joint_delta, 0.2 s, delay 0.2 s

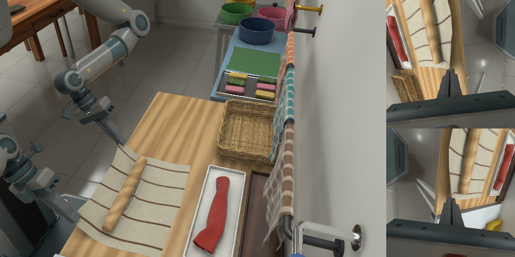R joints 41 38 -112 132 -6 -93 17, 358 -161 883, 54 0 -84, 84 0 54, 2. L joints 40 37 -111 131 -5 -94 16, 357 148 883, 54 0 -84, -84 0 -54, 2. Torso joints 931. Base. Camera 764 -515 1616, -17 73 -67, 97 25 3

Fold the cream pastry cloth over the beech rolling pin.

R608518578494804577430499 L603517585494801569432498 B500500500
